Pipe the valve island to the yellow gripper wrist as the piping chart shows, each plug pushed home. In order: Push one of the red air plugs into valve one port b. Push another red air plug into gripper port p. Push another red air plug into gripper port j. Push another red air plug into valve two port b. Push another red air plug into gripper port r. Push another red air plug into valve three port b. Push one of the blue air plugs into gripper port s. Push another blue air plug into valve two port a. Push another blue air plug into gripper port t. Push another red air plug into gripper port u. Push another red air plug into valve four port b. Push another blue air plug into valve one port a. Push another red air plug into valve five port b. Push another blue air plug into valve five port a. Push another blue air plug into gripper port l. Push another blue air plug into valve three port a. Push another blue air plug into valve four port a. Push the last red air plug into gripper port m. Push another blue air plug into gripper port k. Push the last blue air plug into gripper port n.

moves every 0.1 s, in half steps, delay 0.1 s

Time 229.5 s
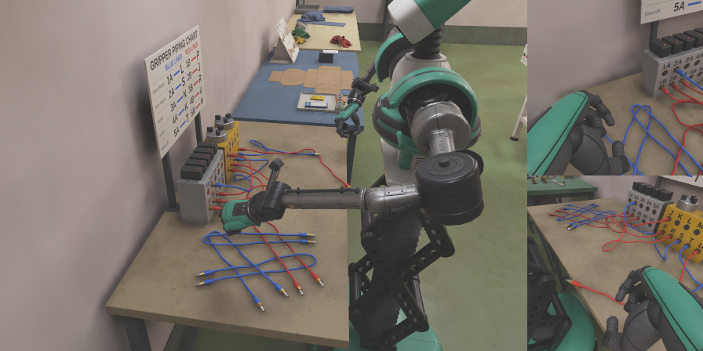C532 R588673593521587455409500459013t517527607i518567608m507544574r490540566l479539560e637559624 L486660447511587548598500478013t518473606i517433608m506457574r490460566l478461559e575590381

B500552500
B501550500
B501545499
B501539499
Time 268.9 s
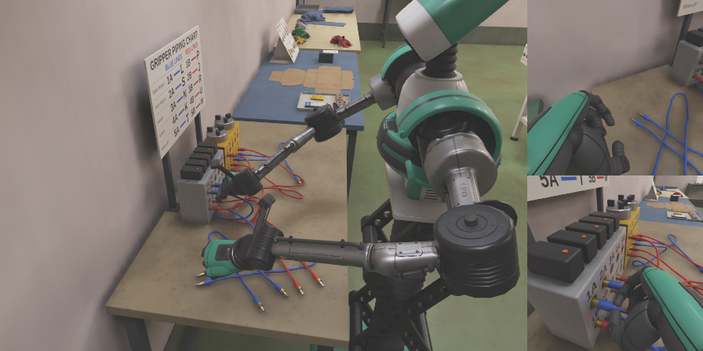C532 R465680512443580517516490598000t517538605i519554607m507545563r490543556l478542551e546628535 L481660416511587548597500478013t518473606i517433608m506457574r490460566l478461559e568590350

R489498504
R492498502
R496498501
hold
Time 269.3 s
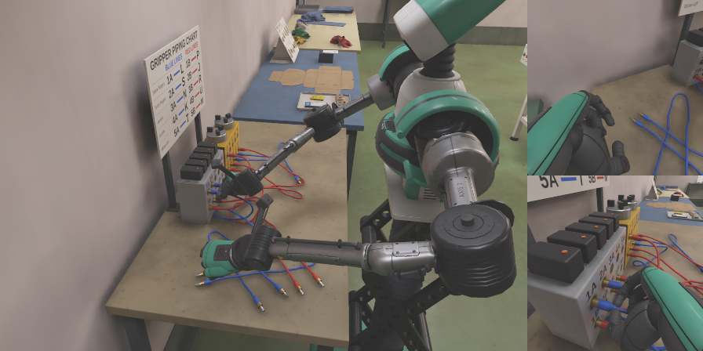C532 R465680512442580517516491598000t517538605i519554607m507545563r490543556l478542551e547628537 L480660416511587548598500478013t518473606i517433608m506457574r490460566l478461559e568590350

hold
hold
Rt502514492i503486491m500499503r500499502l500499501
Rt501502498i500499497m500499506r500499503l501498505
Rt500493501i499509500m500497508r500498508l500499506
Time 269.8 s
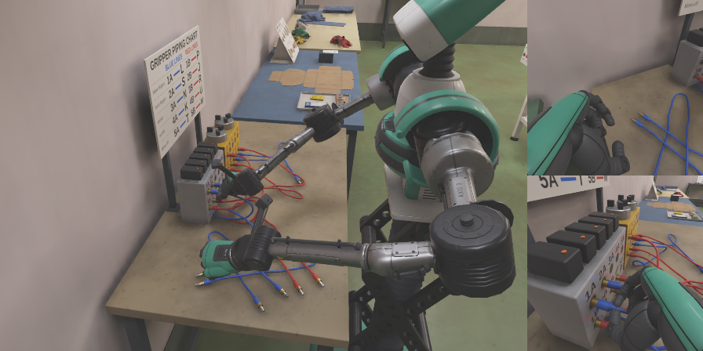C532 R465680512442580517515491598000t517537605i519555607m507544565r490542557l478541552e547628537 L480660416511587548598500478013t518473606i517433608m506457574r490460566l478461559e568590350

R494500501t501492501i499510500m500500505r500498505l501498507
Rt501492502i499510501m499500502r499499504
Rt500496501i499505501m499501504r499500504
Rt500499500i500501501r500500505
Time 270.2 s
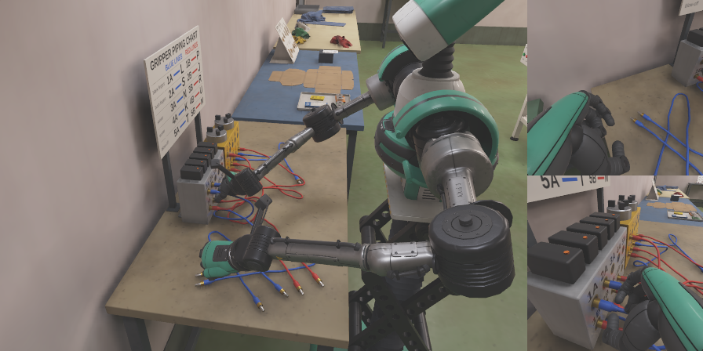C532 R464680512442580517515491598010t518529607i518565607m506543571r490540563l479539559e546628536 L480660416511587548598500478013t518473606i517433608m506457574r490460566l478461559e568590350

Rt500501500r500500505
R500500502r500500505
R502498502m500501501
R508494500496496499500r500500502
